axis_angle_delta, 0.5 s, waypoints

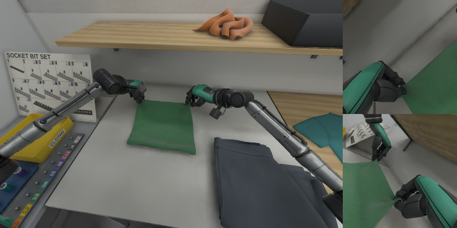R 605 2 896, 28 39 -88, 53 70 48, 0, tips 16 44 123, 23 54 126, 5 53 125, -12 48 122, -28 50 109. L 607 227 896, 17 -1 -99, -97 14 -17, 0, tips 16 -41 125, 22 -55 127, 2 -49 125, -12 -47 122, -28 -49 109. Base. Head 8 38. Camera 140 12 1295, 70 11 -71, 14 -99 -2

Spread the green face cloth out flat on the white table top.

right position: 0.1 -0.1 -0.1; rotation: -0.45 0.41 -0.79 0.1; thumb: 0.4 3.3 -1.9; index: -0.4 -2.3 -1.1; middle: 0.0 -1.0 -0.5; ring: 0.0 0.1 0.0
left position: 0.0 0.0 0.0; thumb: 0.4 -4.1 -2.4; index: -0.3 2.7 -1.3; middle: 0.3 1.0 -0.5; ring: 0.0 0.0 0.0; little: 0.0 0.0 0.0
base: 0.0 0.0 0.0
